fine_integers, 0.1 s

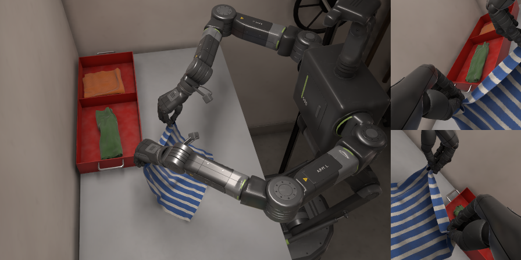R 554 -107 183, 12 3 -99, 96 27 12, 0, tips 14 42 123, 22 49 125, 3 47 126, -13 47 122, -28 49 109. L 650 32 183, 18 -21 -96, -63 73 -27, 0, tips 13 -46 122, 22 -51 126, 2 -49 127, -13 -47 121, -28 -49 109. Base. Camera 647 752 1234, -13 -60 -79, -98 21 0
55412,-10702,18347,18484,24421,1515,0,1414,4175,12350,2157,4892,12518,318,4722,12559,-1267,4657,12180,-2756,4881,10933,65039,3211,18293,-10482,28346,-3935,0,1288,-4637,12175,2191,-5055,12576,241,-4932,12680,-1274,-4655,12121,-2786,-4874,10914,0,0,0

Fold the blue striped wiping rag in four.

56650,-11633,17035,18262,24637,1505,0,2057,7938,10069,1824,2695,11353,566,3508,11821,-1266,4726,12178,-2754,4955,10926,66249,2276,17120,-10488,28385,-3671,0,2120,-7872,10087,1800,-2535,11351,564,-3577,11888,-1270,-4731,12162,-2762,-4948,10913,11,-4,3
